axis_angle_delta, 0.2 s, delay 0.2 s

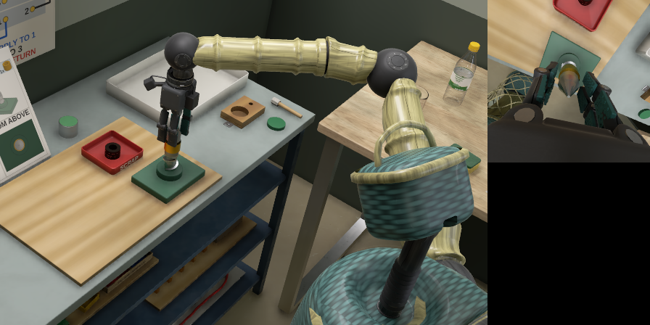R 801 -88 168, 0 0 -100, 42 -91 0, 46. Camera -334 827 1276, 54 -56 -63, -62 -77 16

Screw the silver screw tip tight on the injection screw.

position: 0.0 0.0 0.0; rotation: 0.01 0.00 1.00 8.4; gripper: 2.4
